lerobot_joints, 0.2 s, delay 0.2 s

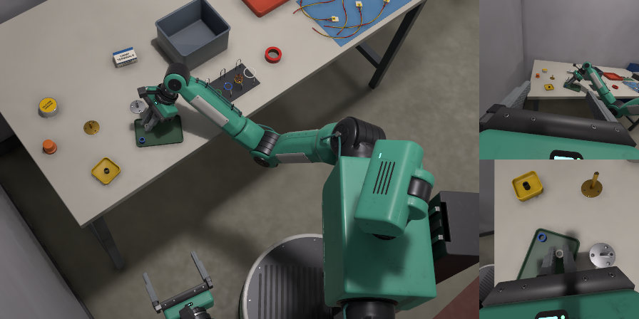R joints 28 17 20 91 36 -102 131, 658 -421 25, 45 36 -82, 62 -78 0, 15. L joints 32 36 -17 132 -106 54 -6, 524 96 307, 47 -87 -14, -88 -48 -1, 110. Torso joints 633. Camera 450 397 1596, -5 -42 -91, -100 -4 8
{"right_j1.pos": 27.6, "right_j2.pos": 16.5, "right_j3.pos": 20.0, "right_j4.pos": 91.3, "right_j5.pos": 36.2, "right_j6.pos": -101.8, "right_j7.pos": 130.9, "right_grip.pos": 14, "left_j1.pos": 31.6, "left_j2.pos": 36.3, "left_j3.pos": -16.9, "left_j4.pos": 131.6, "left_j5.pos": -105.8, "left_j6.pos": 54.3, "left_j7.pos": -6.2, "left_grip.pos": 100, "t1.pos": 633.5}

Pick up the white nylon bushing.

{"right_j1.pos": 28.6, "right_j2.pos": 16.7, "right_j3.pos": 19.9, "right_j4.pos": 92.1, "right_j5.pos": 36.2, "right_j6.pos": -103.3, "right_j7.pos": 131.9, "right_grip.pos": 0, "left_j1.pos": 31.6, "left_j2.pos": 36.3, "left_j3.pos": -16.9, "left_j4.pos": 131.6, "left_j5.pos": -105.8, "left_j6.pos": 54.3, "left_j7.pos": -6.2, "left_grip.pos": 100, "t1.pos": 633.5}
